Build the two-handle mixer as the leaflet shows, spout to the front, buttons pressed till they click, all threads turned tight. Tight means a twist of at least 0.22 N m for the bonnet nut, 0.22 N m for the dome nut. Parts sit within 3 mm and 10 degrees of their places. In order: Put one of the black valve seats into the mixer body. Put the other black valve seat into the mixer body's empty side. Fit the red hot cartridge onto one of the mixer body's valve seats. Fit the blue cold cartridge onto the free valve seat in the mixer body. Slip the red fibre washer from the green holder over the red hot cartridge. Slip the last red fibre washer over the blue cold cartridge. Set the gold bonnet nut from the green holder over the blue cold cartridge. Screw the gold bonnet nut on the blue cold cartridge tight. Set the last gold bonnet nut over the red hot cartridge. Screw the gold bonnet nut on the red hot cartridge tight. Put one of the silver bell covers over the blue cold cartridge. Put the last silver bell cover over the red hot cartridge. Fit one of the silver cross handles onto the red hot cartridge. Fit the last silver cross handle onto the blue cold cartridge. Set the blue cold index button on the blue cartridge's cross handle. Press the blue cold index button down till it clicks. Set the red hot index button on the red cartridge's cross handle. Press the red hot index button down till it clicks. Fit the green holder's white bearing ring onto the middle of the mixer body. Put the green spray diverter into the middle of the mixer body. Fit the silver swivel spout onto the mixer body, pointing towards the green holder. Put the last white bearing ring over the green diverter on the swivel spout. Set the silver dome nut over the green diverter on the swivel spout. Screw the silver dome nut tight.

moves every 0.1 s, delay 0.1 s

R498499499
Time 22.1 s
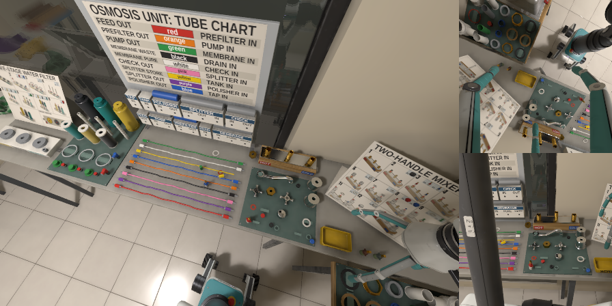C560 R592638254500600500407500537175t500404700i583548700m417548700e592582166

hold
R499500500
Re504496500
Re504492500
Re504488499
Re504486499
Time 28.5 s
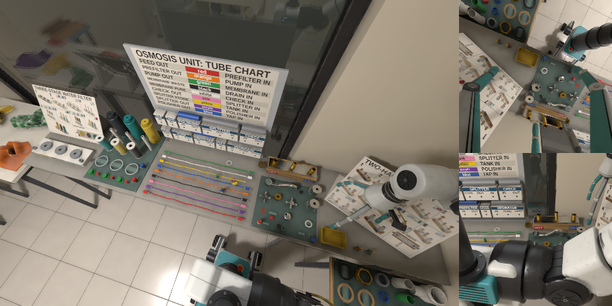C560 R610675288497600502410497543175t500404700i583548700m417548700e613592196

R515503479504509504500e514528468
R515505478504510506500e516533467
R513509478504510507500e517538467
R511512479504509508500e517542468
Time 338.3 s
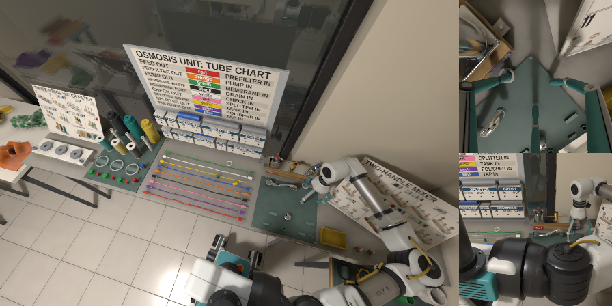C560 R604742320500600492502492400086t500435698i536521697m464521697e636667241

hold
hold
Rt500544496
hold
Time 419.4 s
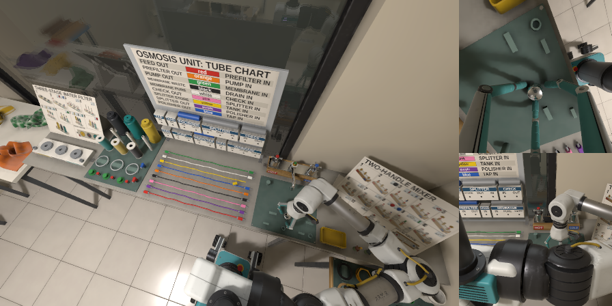C560 R570743297500600501405500469045t500471700i525514699m475514700e636674238

Rt500505500i496498500m505498500
hold
Rt500505500i496498500m505498500
Rt500505500i496498500m504497500
Rt500505500i496498500m504497500
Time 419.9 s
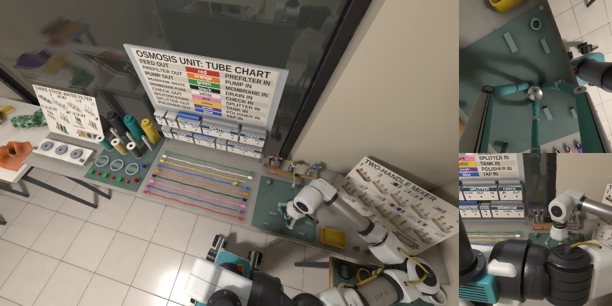C560 R570743297500600501405500469032t500478700i520512699m481511700e636674238

Rt500505500i496498500m504497500
Rt500500499i496497500m500499500
Rt500506498i494496498m507496498
Rt500511496i488493495m513492495
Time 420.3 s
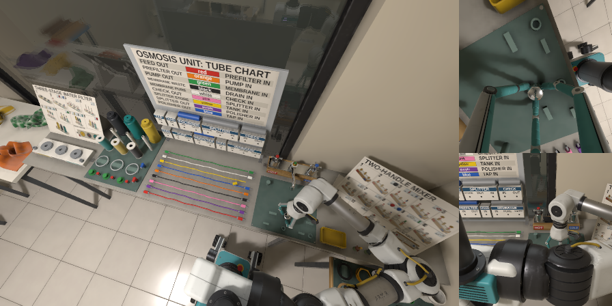C560 R570743297500600501405500469030t500478699i518510700m481511700e636674238

Rt500514496i486492495m517491494
Rt500511497i489493496m513492495
Rt500510498
hold
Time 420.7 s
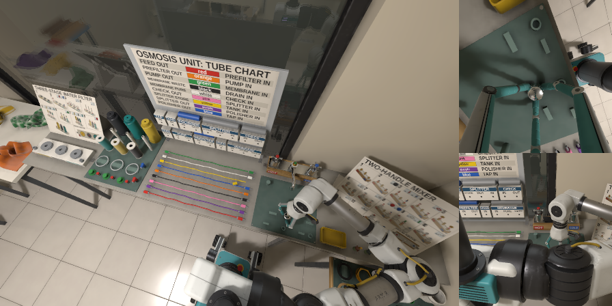C560 R570743297500600501405500469028t500480699i517510699m482511699e636674238

hold
R499485500500499500500
R500471503500498500500
R502454512500494500500
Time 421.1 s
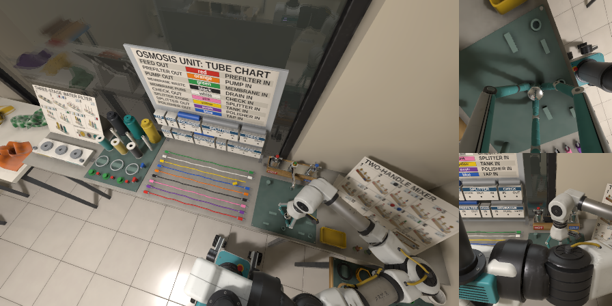C560 R571739297500600500405500468028t500480699i517510699m482511699e636672239

R504445523500490500500
R507443535499486500500e495476525
R510446545499484499500t500512496i486492495m515491494
R512452552500483499500t500513496i485491495m517490494
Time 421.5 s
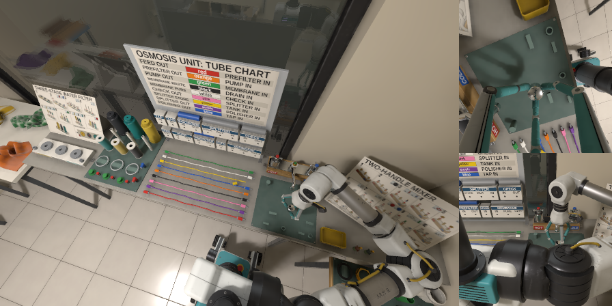C560 R574720309500600500411500454028t500480699i517510699m482511699e635665246

R513457557500482500500t500514495i484490494m518489493e487476534
R513463560500481500500e486473533
R514468563501481500500e484474533
R515474565501480499500
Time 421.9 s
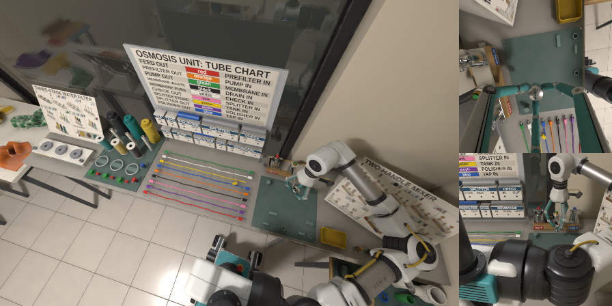C560 R579709329499600499423499436028t500480699i517510699m482511699e630657258

R516479567501480499500
R516487568501479499500
R516497567501479500500
R514513560501479500500
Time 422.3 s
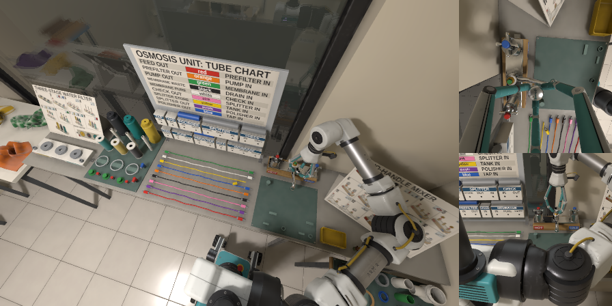C560 R585705350499600499440499420028t500480699i517510699m482511699e622653271

R511526548501481499500
R507532531501486499500
R504529516
R501518505
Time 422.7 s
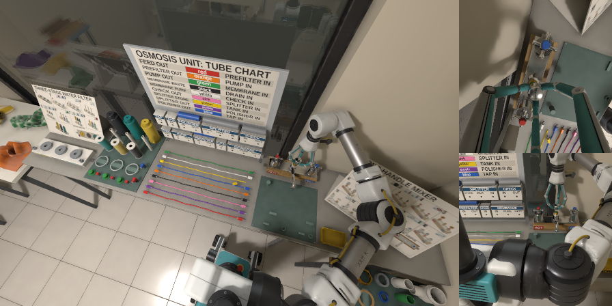C560 R588715361500600499453499412028t500480699i517510699m482511699e617656278

hold
hold
hold
hold
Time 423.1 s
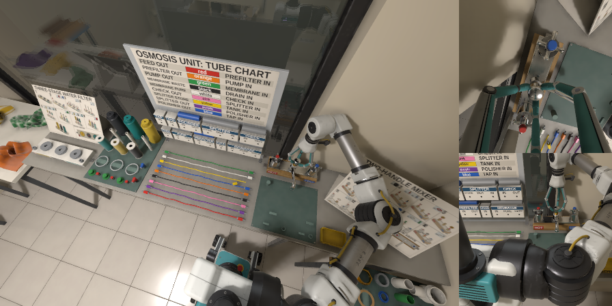C560 R588716361500600500453500412028t500480699i517510699m482511699e617657278

hold
R498500500501499500500
R498502500
R498504500
R498505499t500513497i483490494
R498505499
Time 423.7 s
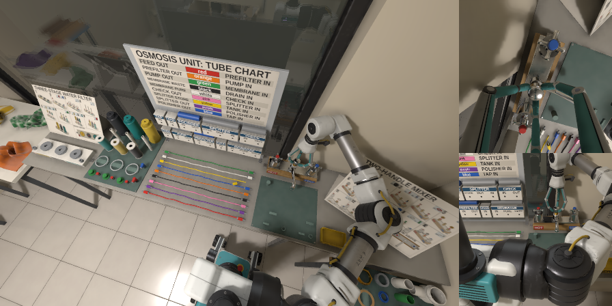C560 R588718361500600500453500411028t500480699i517510699m482511699e617658278

R498504499
R499503499
R499503499
R499504499
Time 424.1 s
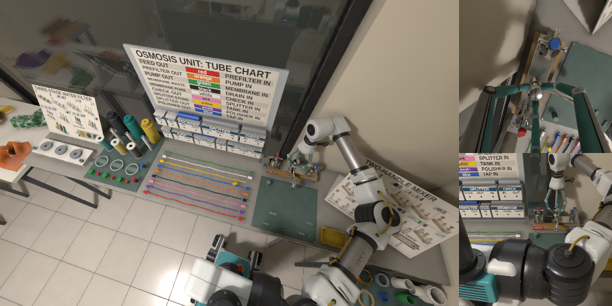C560 R587719361500600500453500411028t500480699i517510699m482511699e617659277

R498505499
R498504499
R498502500
hold
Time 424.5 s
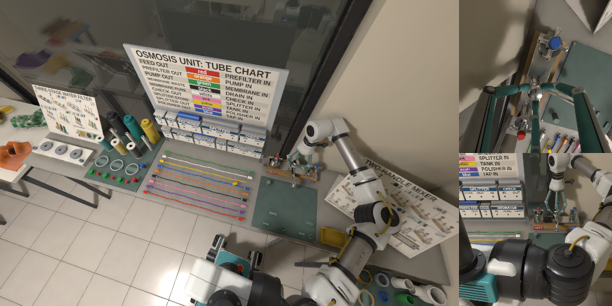C560 R587721361500600500453500412028t500480699i517510699m482511699e617659277

hold
R499500500500501500500
R499501500500507500500
R499501499500515500500
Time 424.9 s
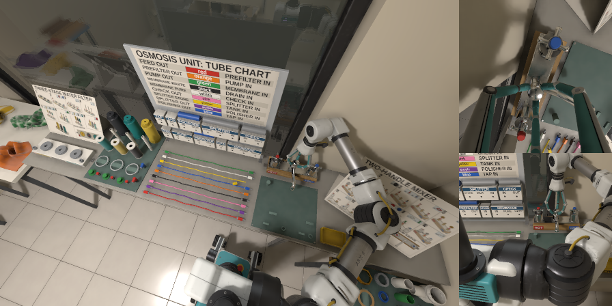C560 R588721361500600500450500413028t500480699i518510699m483511699e617659278

R499501499500520500500m517488493
R499501499500523500500
R499501499500523500500
R499501499500524500500
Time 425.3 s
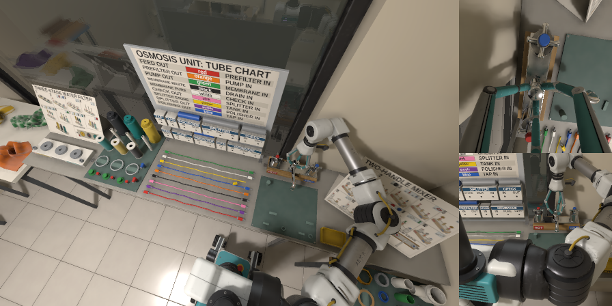C560 R588721361500600500431500428028t500480699i518510699m483511699e617660278

R499500499500524500500
R499501500500524500500
R499501499500524500500i482491493m516488494
R499501499500523500500
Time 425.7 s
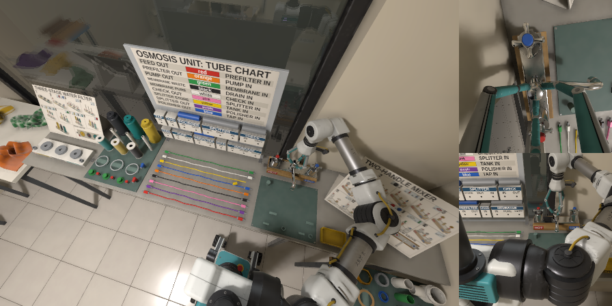C560 R588721361500600501414500449028t500480699i517510699m483511699e617660278

R499500499500523500500
R499501500499524500500
R499501499499524500500
R499501499500524499500
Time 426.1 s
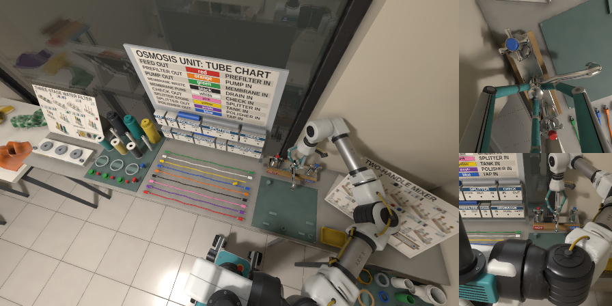C560 R588721361500600500404500472028t500480699i517510699m483510699e617660278

R499501499500524499500
R499501499500523500500
R499501499500516500500
R499501499500509500500
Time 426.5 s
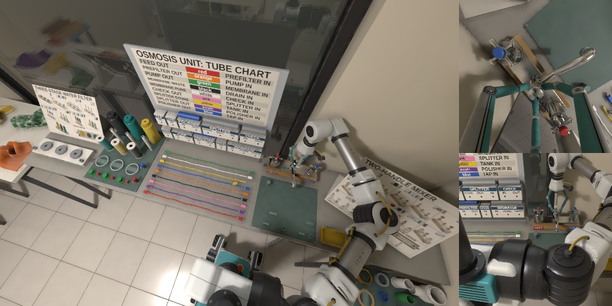C560 R588721361500600500400500493028t500480699i517510699m482510699e617661278

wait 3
R499499500
hold
hold
R499499499
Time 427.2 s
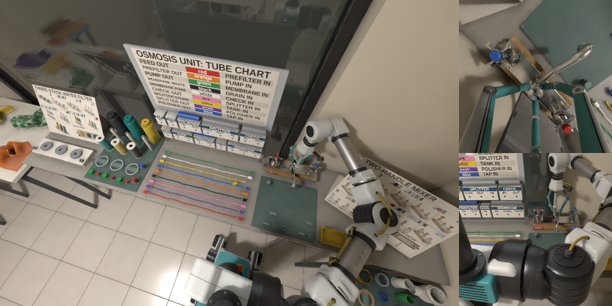C560 R588721361500600500400500496028t500480699i517510699m482510699e617661278

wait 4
Rt500512496i483491494m516488494
R499500500500501500500t500506499i492496498m508494498
R499501499t500499500i501500500m500500501
R499499499501495499500m499501500
R498498499502486499500t500498500i501501500m499501500
R498497499502468499500t500498500i501501500m498501499
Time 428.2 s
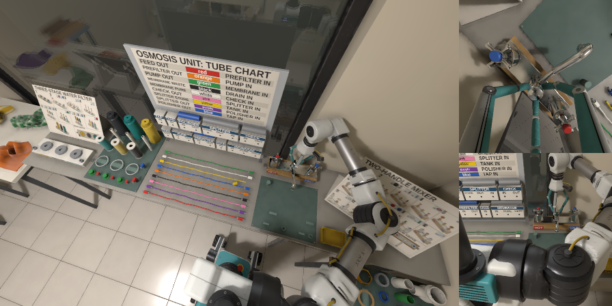C560 R588721361500600501400501494031t500478699i519511699m481512700e618661277

R498497499501452499500t500497500i503501500m498501500
R498497499500441498500t500496500i504502500m496502500
R499498500500436498500t500496500
R499498500500434498500
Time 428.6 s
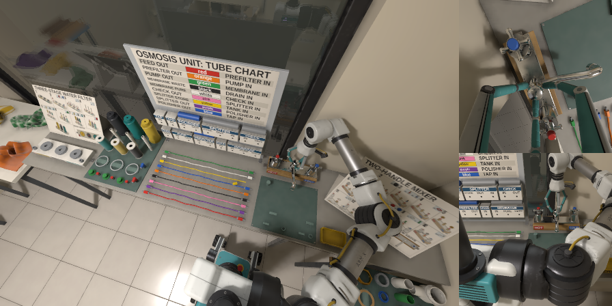C560 R587721361501600502416502446039t500474699i522513699m478513700e618660276

R499498499500437499500t500503500i498499500m503498500
R499499499500453499500t500510500i493496500m508495500
R499499499500473499500t500502500i498498500m503498500
Rt500506498i491495498m509495497
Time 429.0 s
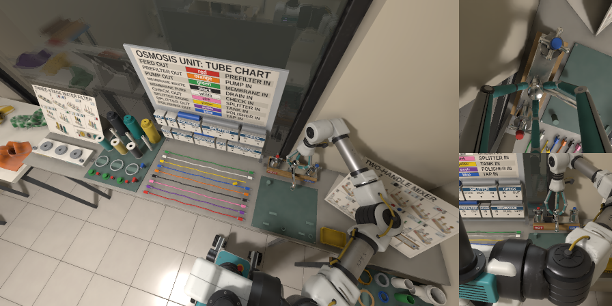C560 R587721361501600503465503406031t500479700i519511699m481511700e618660276

R498499499500501500500t500510497i487492496m514493495
R499499499500522500500t500510497i488493496m513493495
R499498499500543501500t500508498
R499498499500559501500m511493497
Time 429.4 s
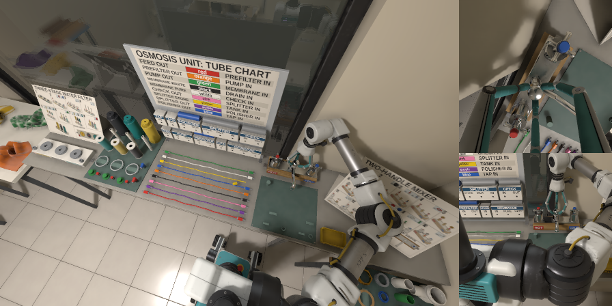C560 R587721361501600503453503412028t500479699i518510699m482511699e618660276

R499498499501566502500i489495497
R499498499501568502500
R499498499501569502500
R498499499501569502500
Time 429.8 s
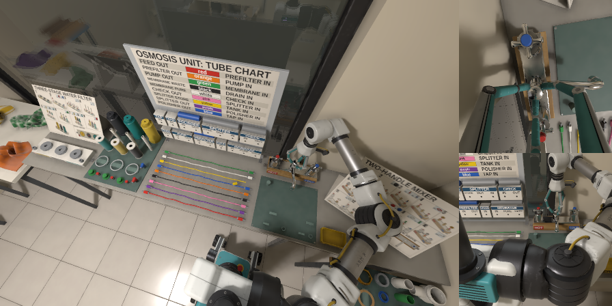C560 R588721361501600503409502458029t500480699i518510699m482511699e618661276

R498499499500569502500
R498498499500568502500
R499498499500568502500
R499498499501568501500i488495497m511492496
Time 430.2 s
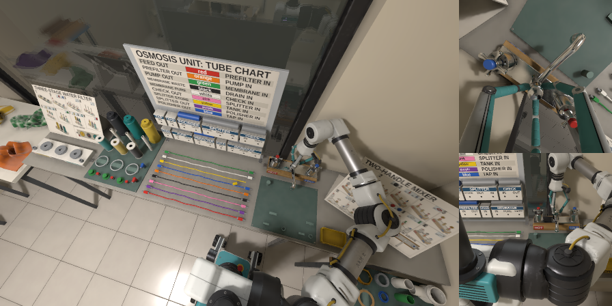C560 R587721361500600502409499542029t500480699i518510699m482511700e618662276

R498498499501565501500
R498498499501548501500
Rt500505499i491496497m508494497
R499498500500512500500t500502499i497499499m503498499
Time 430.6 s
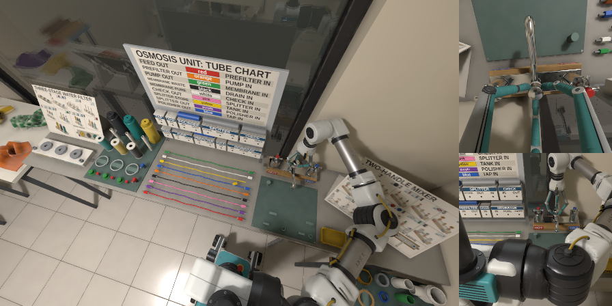C560 R587721361501600503445498584028t500480699i518510699m482510700e618663276

R499498500500504500500t500499500i501500500m500501500
R499499500500496500500t500499500i501501500m499501500
R498499499500485500500t500498500i501501500m498501500
R498499499500468499500t500498500i502502500m498501500
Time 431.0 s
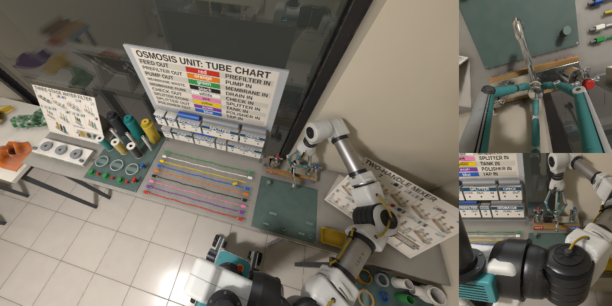C560 R588721361501600503448498586032t500478699i520511699m481512700e618663277

R498499499500452498500t500496500i503502500m497502500
R499499500500442498500t500497500m496502500
R499499499499437498500i502501500
R499499499499435498500t500499501
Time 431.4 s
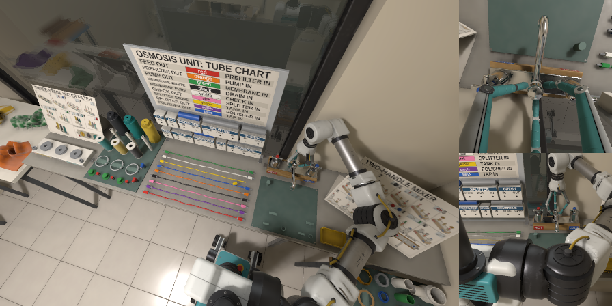C560 R587721361501600503409499541040t500474699i523513699m477514700e618662276

R499499499499435498500
R499498499499435498500
R499498499500435498500t500499500
R499498500500434498500
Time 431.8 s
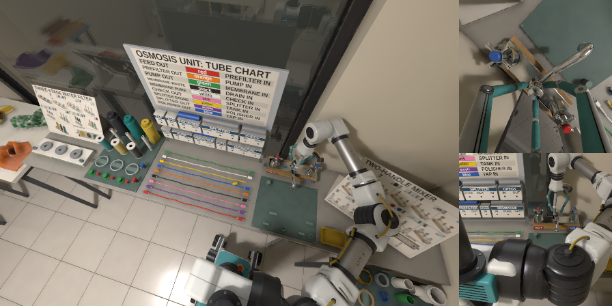C560 R588721361501600502405502470042t500473700i523514700m476514700e618661276

R498499500500434498500
R498499500499434498500
R498499499499438498500t500503500i498499500m503498500
R499499499500454499500t500509500i493496500m508495500
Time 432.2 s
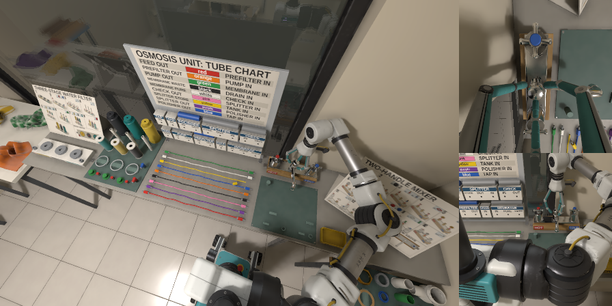C560 R587721361501600503442503419042t500472700i523514700m476514700e618660277

R499499499500473499500t500503499i497498499m503498499
Rt500507498i491495497m509495497
R498499499500501500500t500504499i497498499m505498499
R498498499500522501500t500509498i491494498m511494497
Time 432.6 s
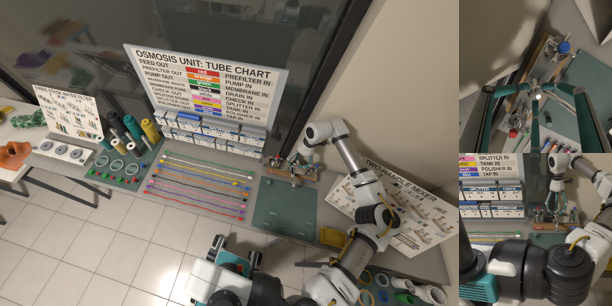C560 R588721361501600503470503404031t500478699i518511699m481511699e618660276

R499498499501543501500t500513497i484491496m517490495e501499499
R499498499501559501500t500515496i481490494m518489494
R499498499501566501500t500512497i484493495m514490495
R499498499500568502500t500509497i487495496m511491496
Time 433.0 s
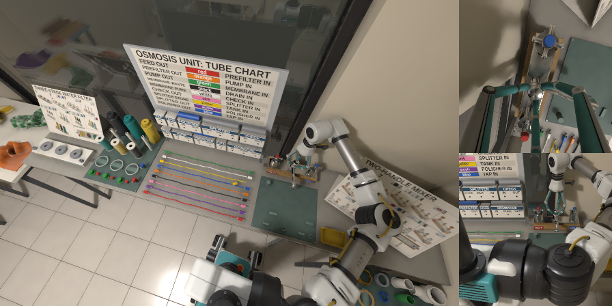C560 R588721361501600503425503434028t500480699i518510699m483511699e618660276

R499498499500569502500
R499498499501569502500
R498498499501569502500t500509498
R498498499501569502500
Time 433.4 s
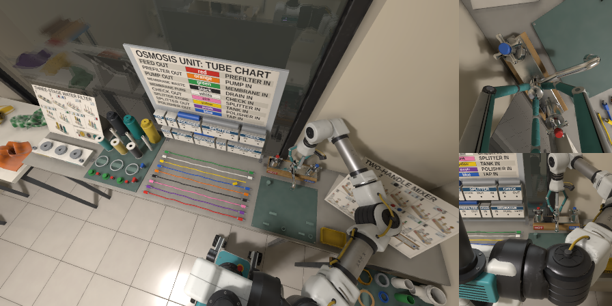C560 R587721361501600503400501495029t500480699i518510699m482511699e618661276

R499498500501569502500
R499498500501568502500
R499498500501565501500
R499498499500547501500
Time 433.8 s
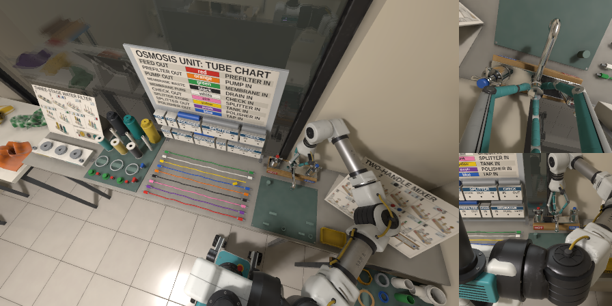C560 R587721361501600503425499566029t500480699i518510699m482511699e618662276

R498498499500527501500i486495496m511491496
hold
hold
hold
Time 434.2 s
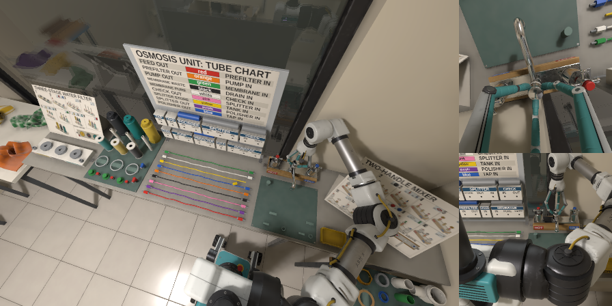C560 R587721361501600503450498586029t500480699i518511699m482510700e618662276

hold
R499498500500501500500t500505499i493498498m506495498
Rt500501500i501500500m501500500
R499499500500495499500t500499500m499501500
R498499500500485499500t500498500i501501500m498501500
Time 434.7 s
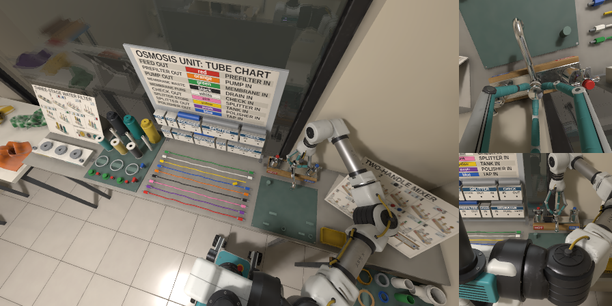C560 R588721361501600502450498586031t500478699i520511700m481511700e618662277

R498499499500468499500t500498500i501501500m498501500
R498499499500453499500t500498500i502501500m498501500
R499499499500442498500t500496500i504502500m496502500
R499499499500437498500
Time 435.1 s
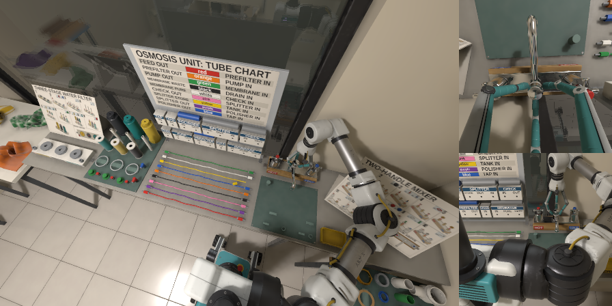C560 R587721361501600503423499564036t500476699i521512700m479512700e618662276

R499499499499435498500
R499499499499434498500
R499499500499434498500
R498499500500435498500
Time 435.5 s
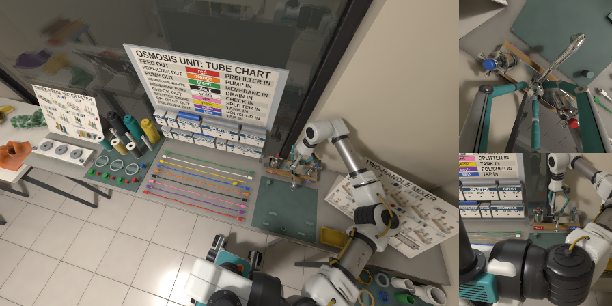C560 R587721361501600502401501487042t500473699i524514700m476514700e618661276

R498498500500435498500
R498498499500435498500
R499498499499434498500
R499499499499438498500t500503500i498498500m503498500
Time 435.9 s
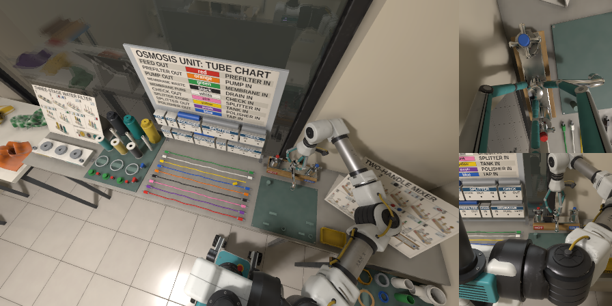C560 R587721361501600503428503431042t500473699i524514700m476514700e618660276

R499499499500454499500t500508500i493496500m508495500
R499499499500473499500t500502499i498499499m503498499
Rt500506498i491495497m509495497
R499498499500501500500t500502500i497498500m504498499
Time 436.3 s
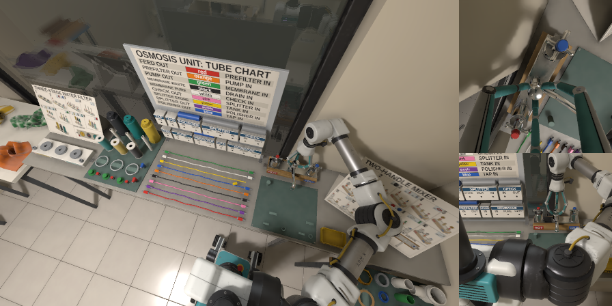C560 R587721361501600503470503405032t500477699i519511699m481511699e618660276

R498498500500522501500t500507499i492495499m510495498
R499498500501543501500t500510498i488493497m514492496
R499499500501559501500
R499499499501566501500i487494496m512491496
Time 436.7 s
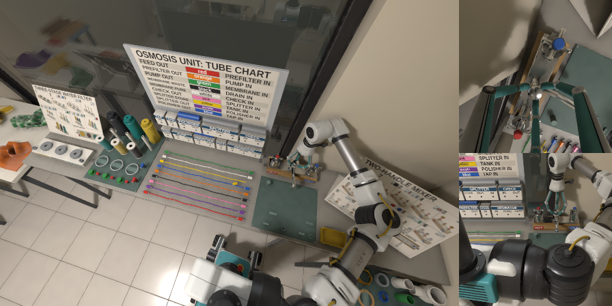C560 R587721361501600503438503421029t500479699i519510699m483511699e618660276

R499499499501568502500e500500500
R499499499501569502500
R499499499501569502500i487494496
R498499499500569502500
